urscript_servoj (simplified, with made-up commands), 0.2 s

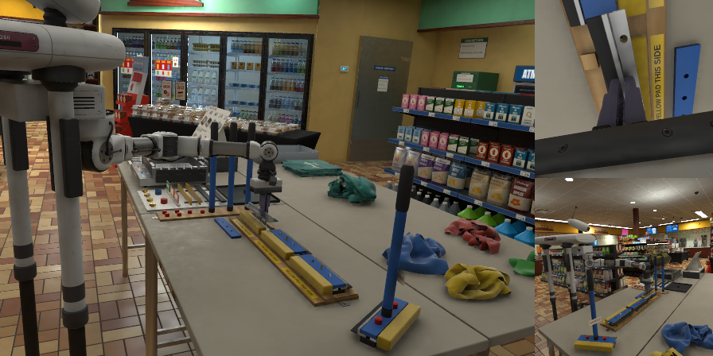R joints -27 85 89 75 95 91 63, 841 -107 94, -2 0 -100, -94 34 2, 5. Torso joints 675. Base. Camera -286 -1088 583, 73 64 -24, 66 -74 6
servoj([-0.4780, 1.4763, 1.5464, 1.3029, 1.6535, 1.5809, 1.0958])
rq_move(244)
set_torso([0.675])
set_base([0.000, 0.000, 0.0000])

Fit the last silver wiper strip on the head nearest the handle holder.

servoj([-0.3948, 1.4784, 1.5501, 1.0962, 1.6570, 1.5529, 1.2735])
rq_move(254)
set_base([0.000, 0.000, -0.0002])
